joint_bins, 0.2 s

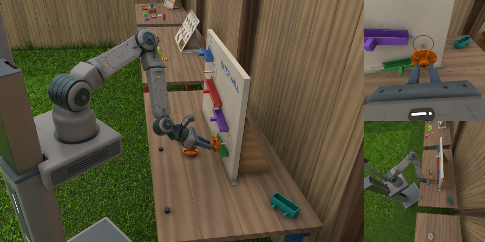R joints -11 73 -38 129 7 -64 -134, 508 -267 154, 70 -52 -49, -60 -80 -1, 23. Torso joints 606. Base. Camera -401 -986 967, 61 60 -52, 71 -71 2

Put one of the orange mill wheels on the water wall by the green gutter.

131 128 126 119 124 135 128 31 128 128 128 128
